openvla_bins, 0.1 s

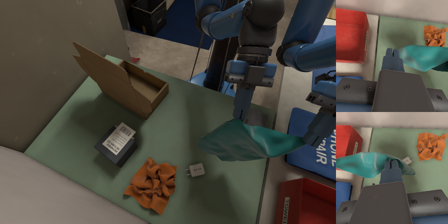R 176 4 412, -10 95 29, -99 -13 9, 1. L 325 62 377, -33 88 33, -87 -42 24, 1. Base. Camera 702, -2 -47 -88

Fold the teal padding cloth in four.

122 122 131 128 128 128 0 124 123 131 129 129 130 0 128 128 128
